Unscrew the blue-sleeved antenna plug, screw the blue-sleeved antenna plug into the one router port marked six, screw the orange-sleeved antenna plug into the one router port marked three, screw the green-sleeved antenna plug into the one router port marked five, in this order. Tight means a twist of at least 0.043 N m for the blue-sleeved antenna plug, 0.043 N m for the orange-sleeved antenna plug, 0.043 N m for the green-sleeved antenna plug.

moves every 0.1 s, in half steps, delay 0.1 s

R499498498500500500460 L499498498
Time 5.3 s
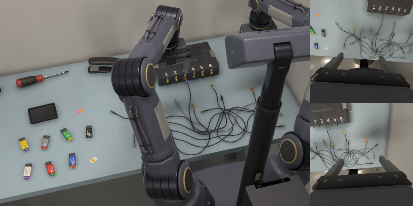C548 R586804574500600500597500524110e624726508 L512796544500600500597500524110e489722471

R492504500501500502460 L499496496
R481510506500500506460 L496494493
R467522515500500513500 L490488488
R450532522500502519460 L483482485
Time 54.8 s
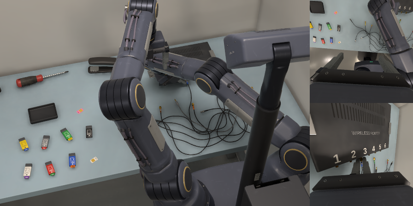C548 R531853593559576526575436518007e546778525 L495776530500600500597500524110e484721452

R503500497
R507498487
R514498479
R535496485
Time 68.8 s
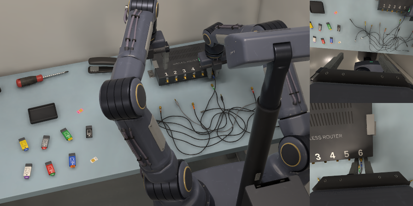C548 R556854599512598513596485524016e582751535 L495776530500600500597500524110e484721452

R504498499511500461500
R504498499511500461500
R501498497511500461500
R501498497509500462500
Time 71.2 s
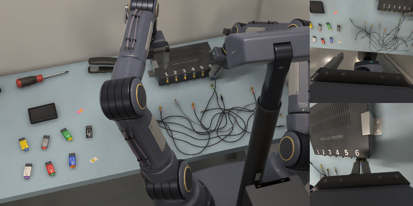C548 R556854599459591500589540522007e613756543 L495776530500600500597500524110e484721452

hold
hold
hold
R502498499501500497510
R502498499503500495509
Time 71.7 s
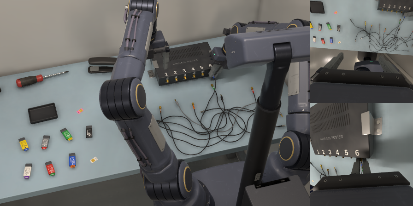C548 R556854599460592501590539522007e612756543 L495776530500600500597500524110e484721452

R502500499505500484500
R502500499506500473500
R502500499510500465500
R501498497509500463500
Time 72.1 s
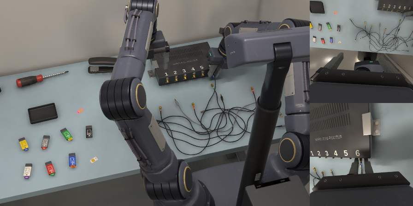C548 R556854600476597505595522524016e603752541 L495776530500600500597500524110e484721452

R501498497511500461500
R501498497510500459500
R501498497510500459500
R502498499510500459500
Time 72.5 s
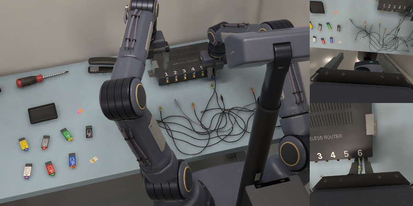C548 R556854599504599512597493524016e586751537 L495776530500600500597500524110e484721452

R504500499511500461500
R503498497511500461500
R504498499511500461500
R502498499510500459500
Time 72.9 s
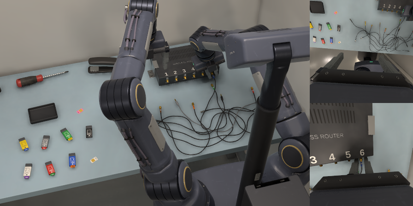C548 R557854600531593519591465523016e571755533 L495776530500600500597500524110e484721452

R502500499510500459500
R501498497509500463484
R503498497507500475500
hold
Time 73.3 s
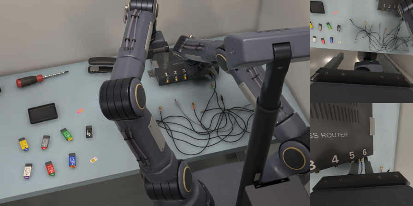C548 R557854600553581524579442520016e559762529 L495776530500600500597500524110e484721452

R504500499497500511500
R500500500493500530500
R499500498491500538500
R499500498490500541500
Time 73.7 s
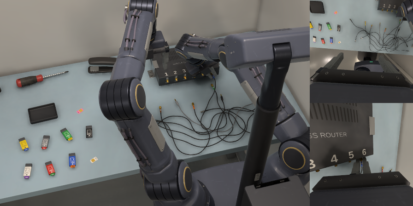C548 R557854599540589521587456522007e566757531 L495776529500600500597500524110e484721452

R499500498489500539500
R499500498489500539500
R499500498491500538500
R499498498492500540500
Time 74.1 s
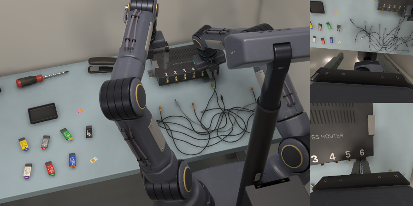C548 R556854599513598514596484524007e581752535 L495776530500600500597500524110e484721452

R499498498489500539500
R499500498489500539500
R499500498491500538500
R499498498492500540500
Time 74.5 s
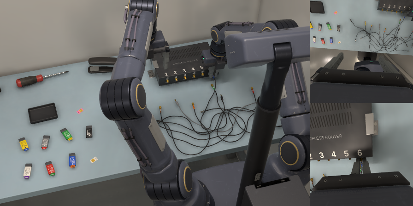C548 R556854599484598507596514524007e598751540 L495776530500600500597500524110e484721452

R499498498489500539500
R499498498491500537500
R500498500495500523500
R502498499
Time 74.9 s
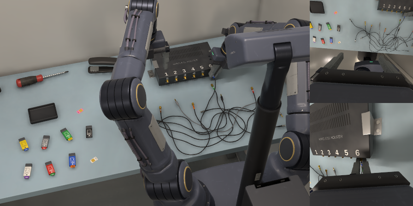C548 R556854599460592501589539522007e612755543 L495776530500600500597500524110e484721452

hold
hold
R502498499501500497510
R502498499503500495509
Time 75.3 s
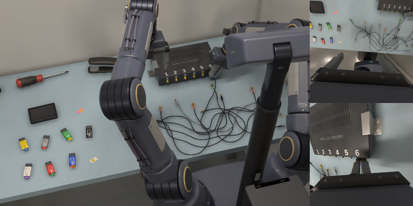C548 R556854599461592501590538522007e612755543 L495776530500600500597500524110e484721452

R502500499503500484500
R502500499506500473500
R499498498508500466500
R501498497511500463500
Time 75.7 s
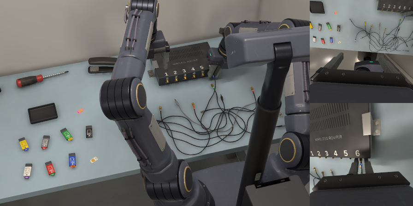C548 R556854599476597504595522524016e602752541 L495776530500600500597500524110e484721452

R501498497511500461500
R501498497510500459500
R502498499510500459500
R504498499511500461500
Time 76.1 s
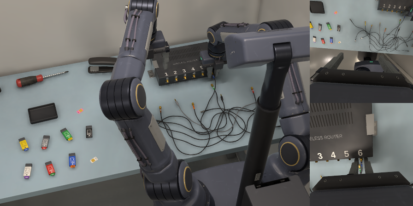C548 R556854600504599511597493524016e586751537 L495776530500600500597500524110e484721452

R504500499511500461500
R504500499510500459500
R502498499510500459500
R501498497510500459500
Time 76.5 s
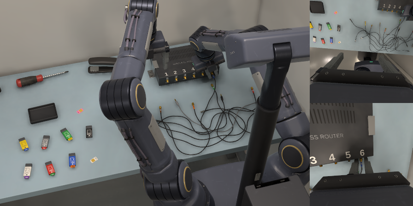C548 R557854600532593518591464523016e571755533 L495776530500600500597500524110e484721452

R503498497511500461500
R504498499511500463484
R504498499506500473500
R501500497503500489500
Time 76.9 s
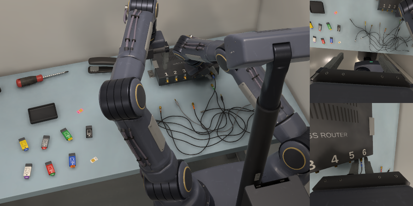C548 R557854600554581524579442520016e559763529 L495776530500600500597500524110e484721452

R502500499497500511500
R499498498493500530500
R499498498490500541500
R499498498490500541500
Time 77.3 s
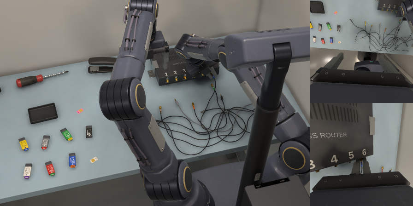C548 R557854600540590520587456522007e566757531 L495776530500600500597500524110e484721452

R499498498491500538500
R499498498491500538500
R499498498492500540500
R499498498491500538500
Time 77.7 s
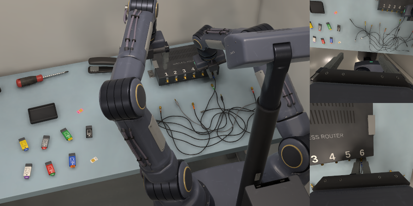C548 R556854599512598514596485524007e582751535 L495776530500600500597500524110e484721452

R499498498489500539500
R499498498489500539500
R499498498491500538500
R499498498491500538500
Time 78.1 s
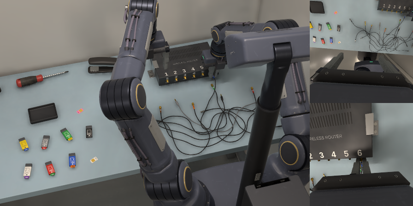C548 R556854599483598506596515524007e598751540 L495776530500600500597500524110e484721452

R499498498491500538500
R499498498491500537500
R502498499495500523500
R502498499
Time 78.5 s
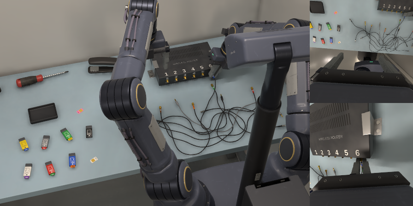C548 R556854599460592501589539523007e612756543 L495776530500600500597500524110e484721452

hold
hold
R502498499501500497510
R502498499501500496509
